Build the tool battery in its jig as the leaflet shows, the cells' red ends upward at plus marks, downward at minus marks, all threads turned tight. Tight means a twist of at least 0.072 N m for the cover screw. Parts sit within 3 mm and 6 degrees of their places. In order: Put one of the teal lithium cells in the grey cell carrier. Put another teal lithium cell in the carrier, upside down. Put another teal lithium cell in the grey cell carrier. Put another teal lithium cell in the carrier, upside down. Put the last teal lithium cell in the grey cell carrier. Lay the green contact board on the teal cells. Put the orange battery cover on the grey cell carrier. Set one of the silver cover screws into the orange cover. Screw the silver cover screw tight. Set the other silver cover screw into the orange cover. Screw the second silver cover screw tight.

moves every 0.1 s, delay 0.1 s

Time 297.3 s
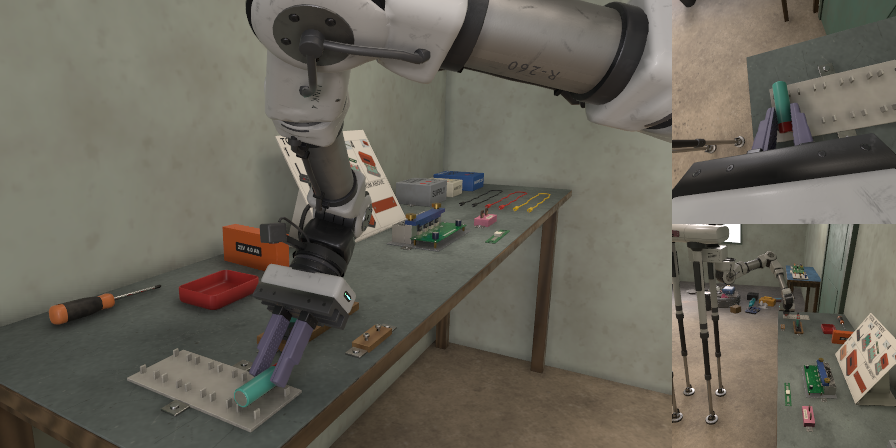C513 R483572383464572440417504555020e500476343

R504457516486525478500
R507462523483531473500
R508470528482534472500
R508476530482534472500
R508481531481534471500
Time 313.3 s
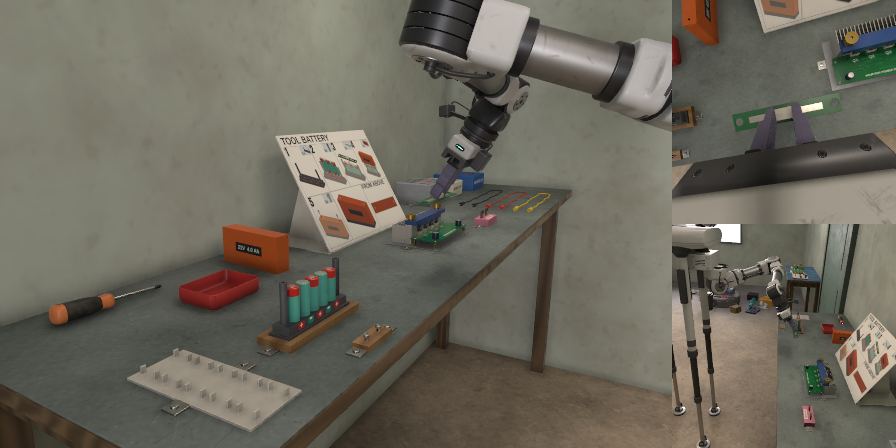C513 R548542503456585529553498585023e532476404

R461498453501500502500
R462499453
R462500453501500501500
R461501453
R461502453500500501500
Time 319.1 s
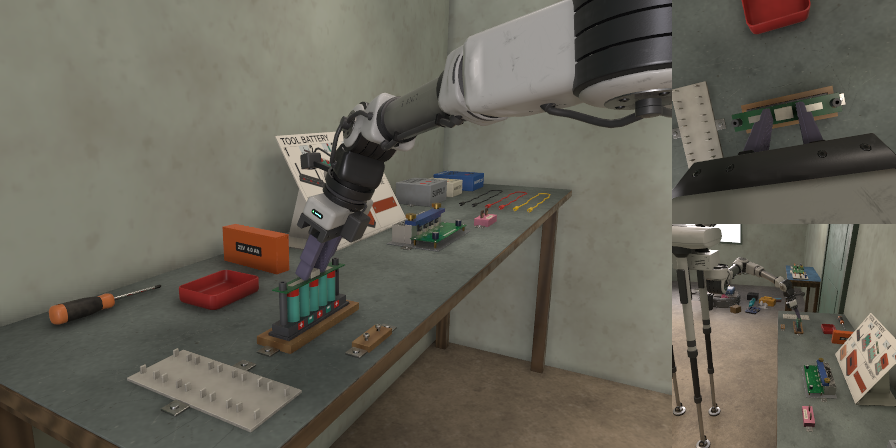C513 R491560437463589526553497585034e553489342

R500494501
R500483501
R496477509
R490477524
R484481539500501500518
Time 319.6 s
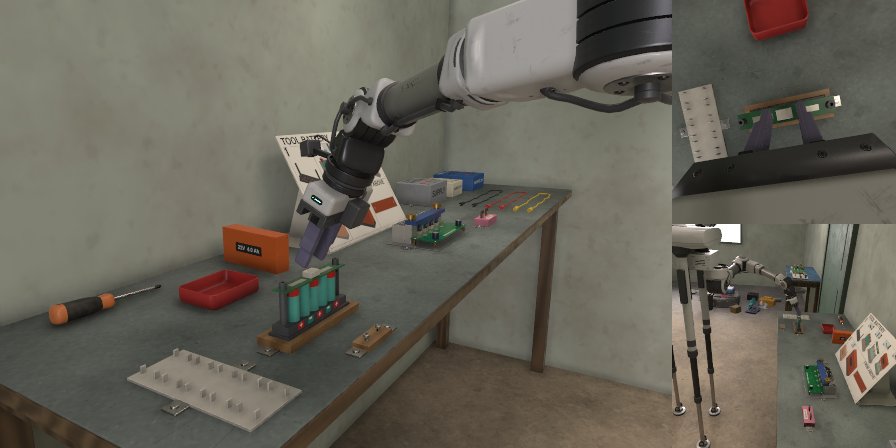C513 R490553439463589526553497585034e551485346

R479486549
R477490554500502501500
R477493557500503501500
R477496557500504501500
R477497557501504502500
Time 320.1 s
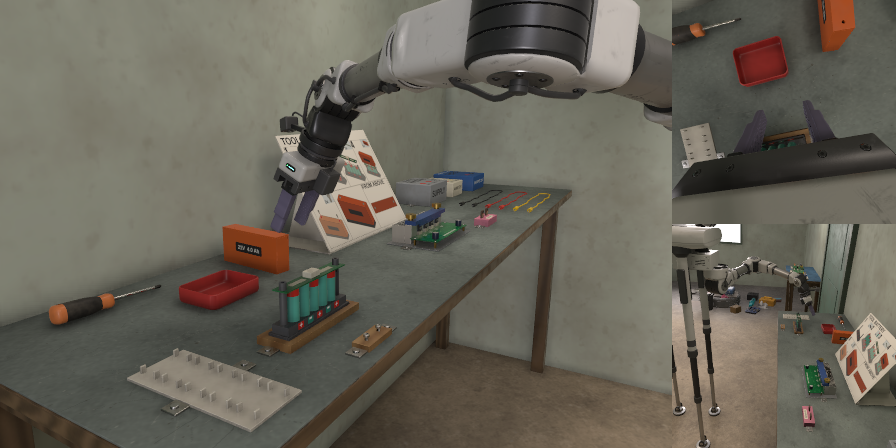C513 R479547466465590527556497583052e536485371

R476499557501504502500
R476501557501504502500
R477503555501504501500
R478504553501503501500
R480506549
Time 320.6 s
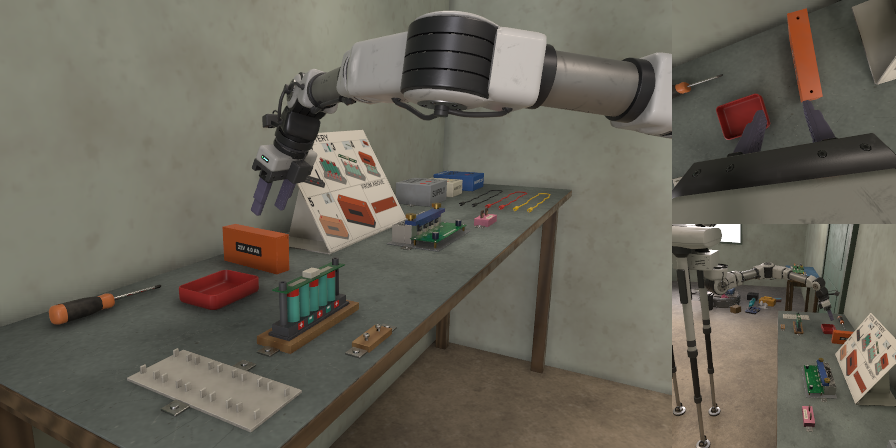C513 R467548496466589530562497578052e529491401

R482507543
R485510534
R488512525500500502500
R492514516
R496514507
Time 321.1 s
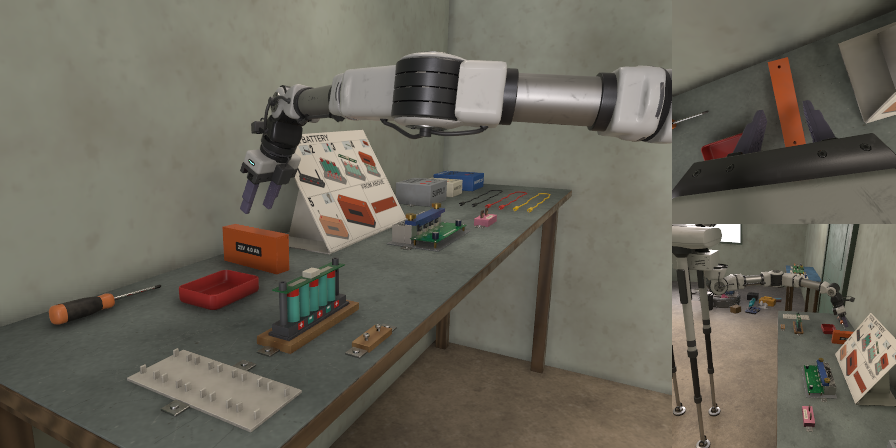C513 R460554515466589530563498578052e531497423

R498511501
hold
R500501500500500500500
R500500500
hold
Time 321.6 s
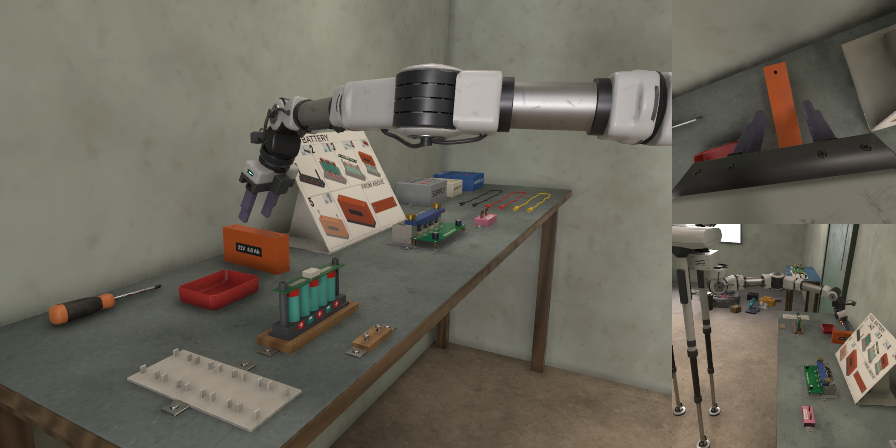C513 R459558516465589530562498578052e531499424

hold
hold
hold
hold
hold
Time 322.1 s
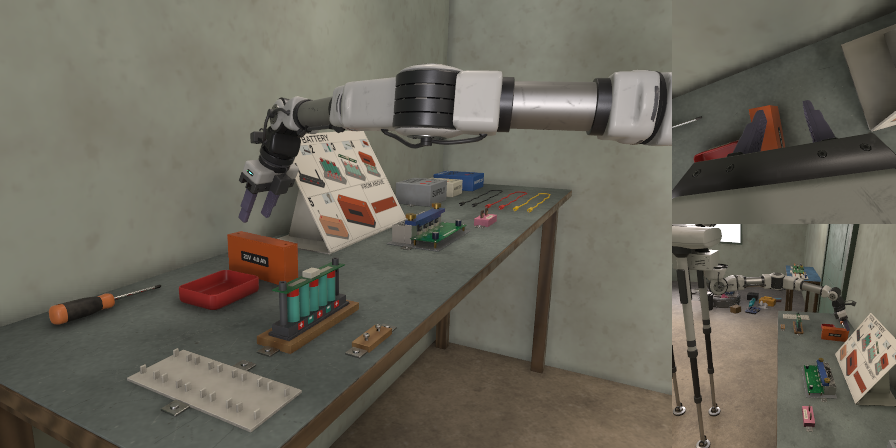C513 R459558516465589530562498578052e531499424

R502495494
R505492487
R506492478
R508497475500501499500
R508501476
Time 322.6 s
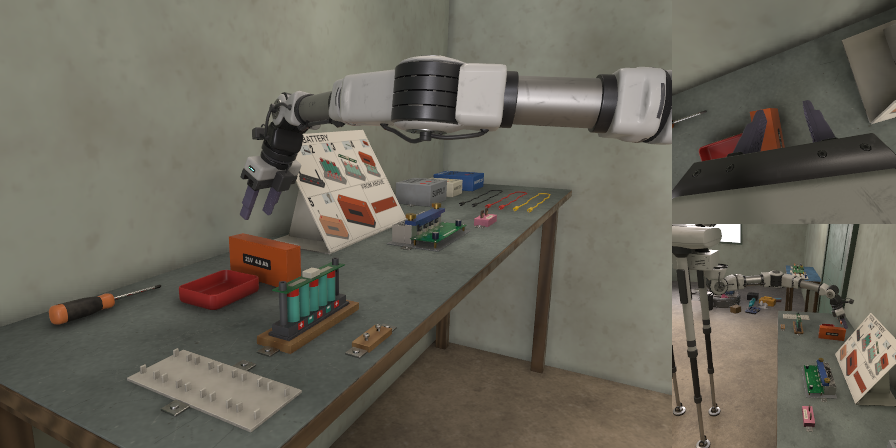C513 R461555509465589530563498578052e529496413

R507504480
R505507486
R503507492
R501505497
R500502499
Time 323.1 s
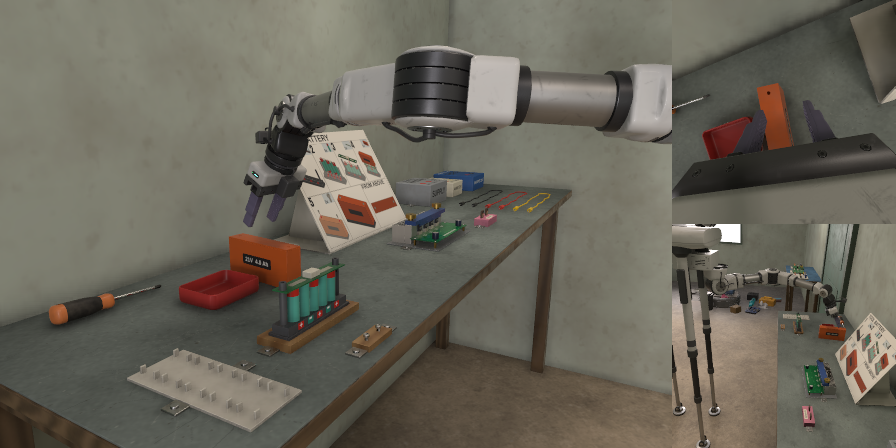C513 R464557501466589531563497578052e529496405

hold
hold
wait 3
R502494493
R504490487500501500500
R506493481
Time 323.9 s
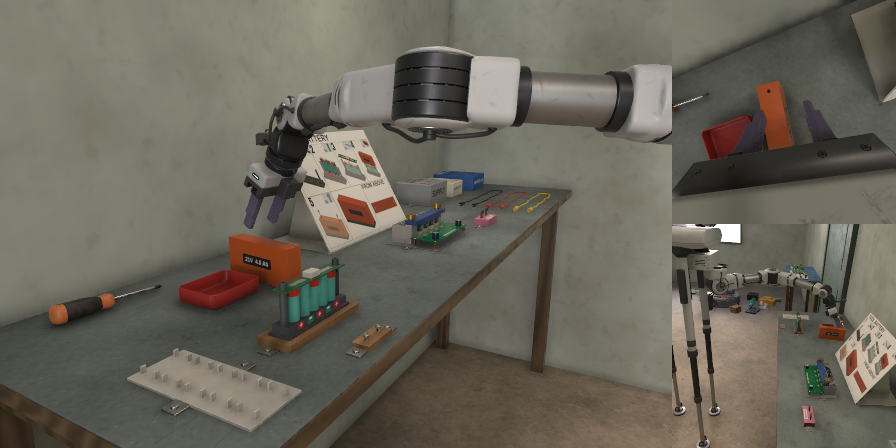C513 R464556500466589531563497577052e529494402

R507500480500501500500
R505505485
R502507492
R501506497
hold
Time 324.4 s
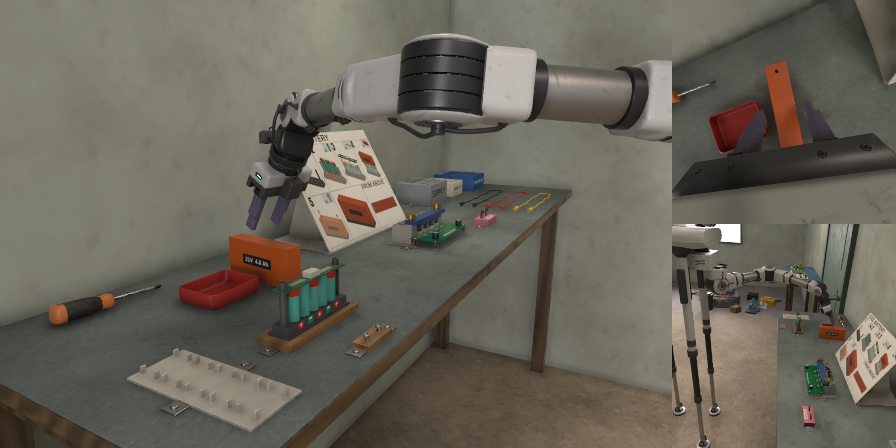C513 R467556492466589531564498577052e529494394

hold
hold
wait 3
R500506500
R500513500
R500518500
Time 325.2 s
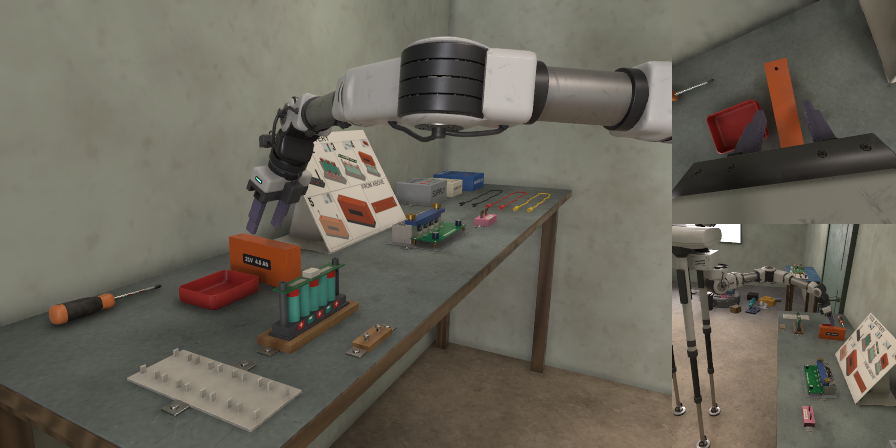C513 R467559492466589531564498577052e529496394

R500520500
R500518499
R500516500
R500512500
R500508500
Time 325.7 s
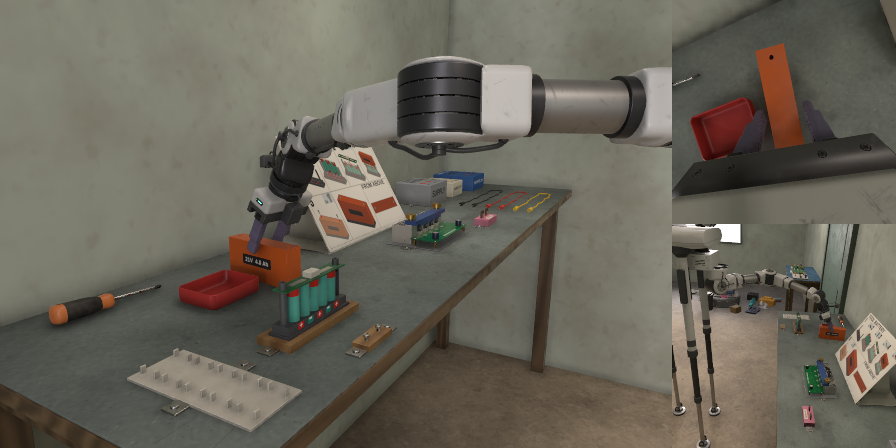C513 R467568492466589531564497577052e529500395

hold
R500501500
R501500500500500500474
hold
R500500500
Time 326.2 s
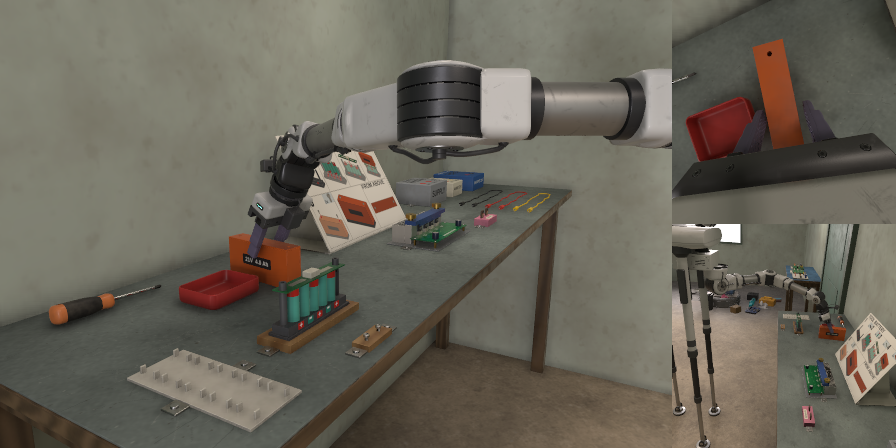C513 R467569492466589531564498577052e529501395

hold
hold
hold
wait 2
R500489500500499499500
R501476498500496498500
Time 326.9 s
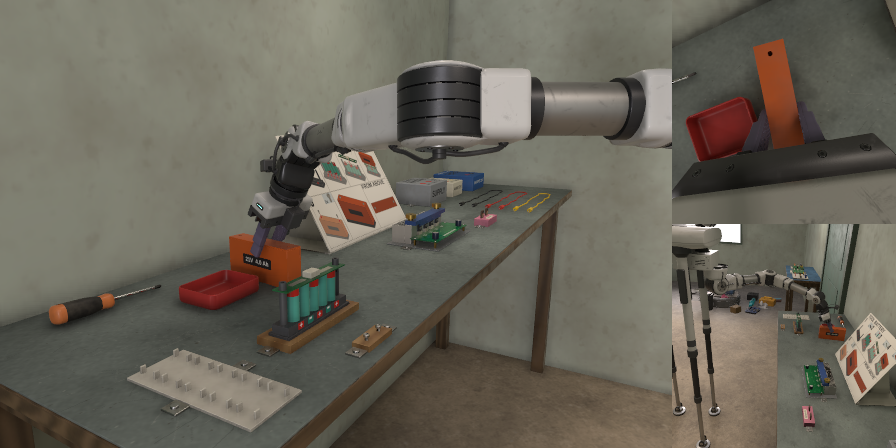C513 R467569492466589531564497577037e529500395

R503463492499489497500
R508457484499480494500
R514457472498471492500
R520461461497463492500
R523469454497459493500
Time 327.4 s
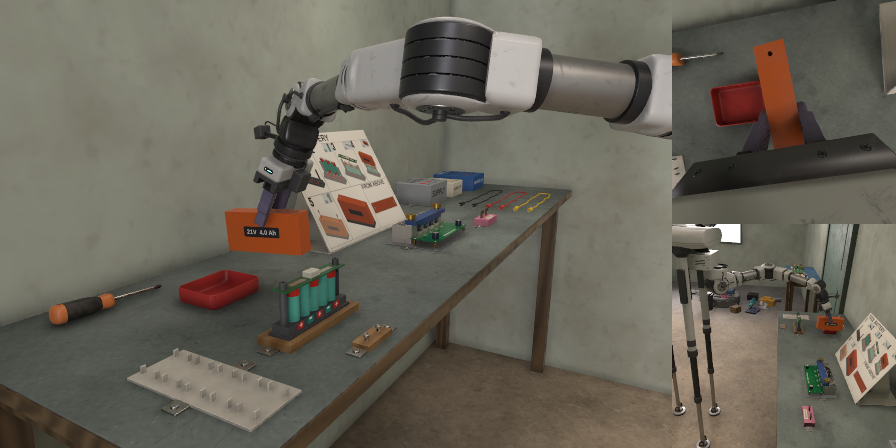C513 R471549483467593517534495594037e531484391

R524477451497457495500
R525485451496457497500
R525489451495457500500e508482486
R526493449495458503500e507490483
R526496448495460505500e507493481
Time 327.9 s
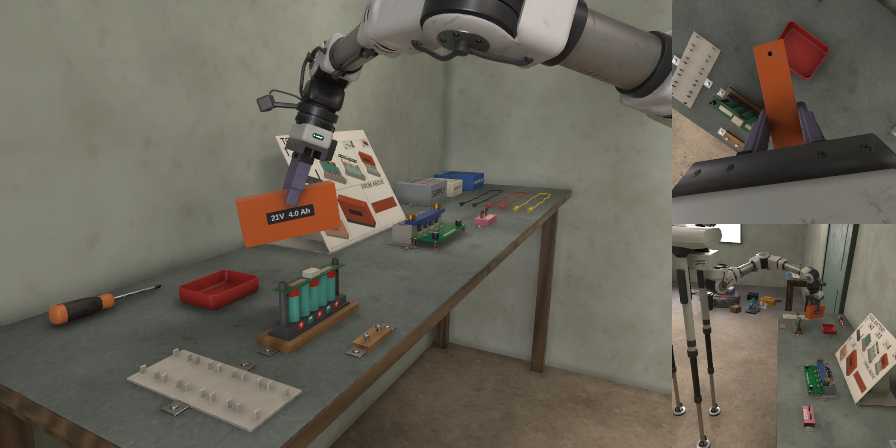C513 R484538458471594484458502591037e536473382

R525500451495465505500e508492481
R522503456496471505500e509490482
R518507464497479505500
R515510472497486504500
R509512483498492502500
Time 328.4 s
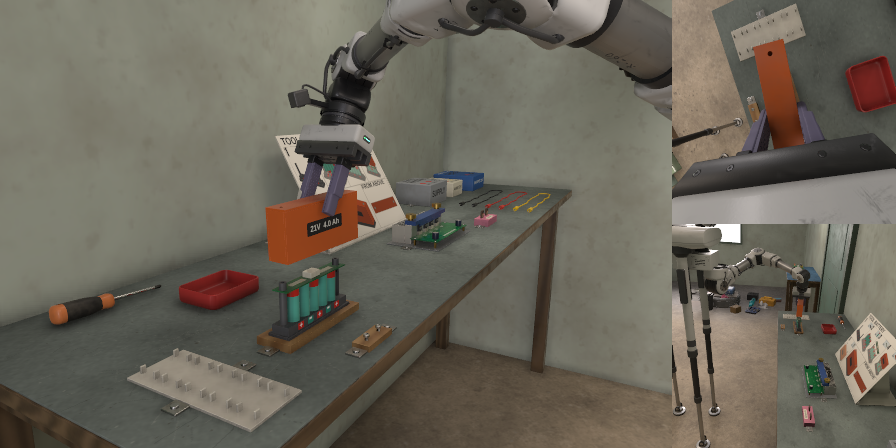C513 R496539436475590463418501558037e540469373

R503512493
R501508499500499500500
R500503500
hold
hold
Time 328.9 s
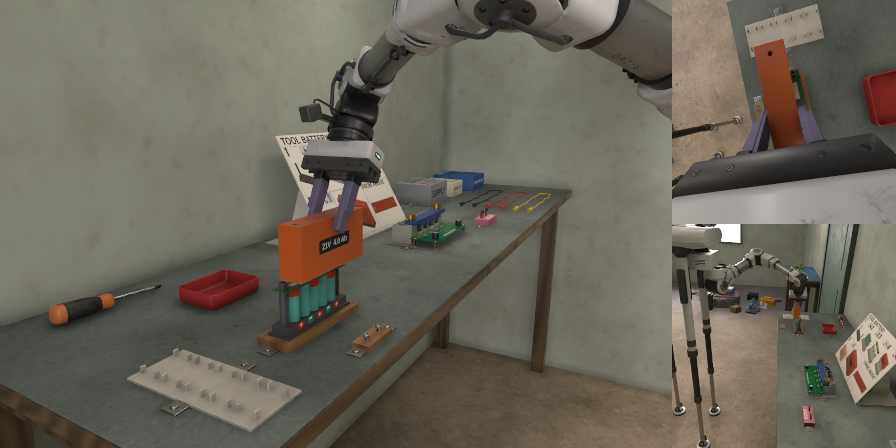C513 R497543433476589461415501553037e540471372

hold
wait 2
R496499503
R493499505
R491500507
R490501507
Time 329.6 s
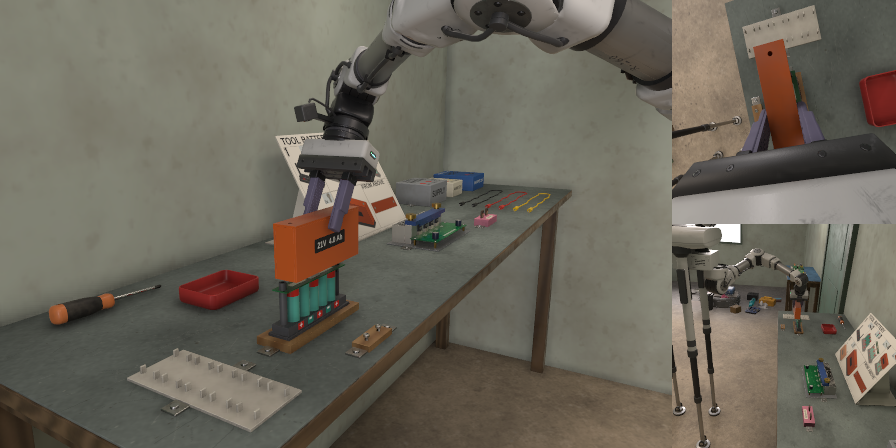C513 R495543434477589460415502553037e539471374

R492502506
R495503504
R498505502
R499508500
R500513500
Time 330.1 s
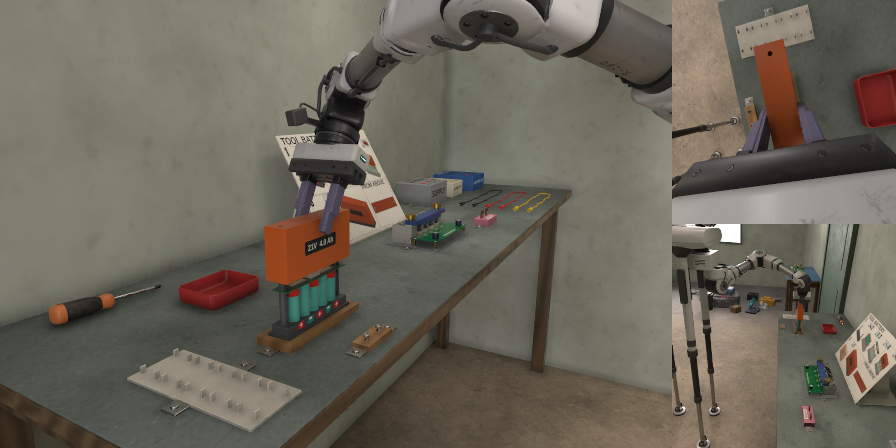C513 R492546436477589460415501553037e537473377

R500517500
R500519500
R500520500
R500519500
R500517501
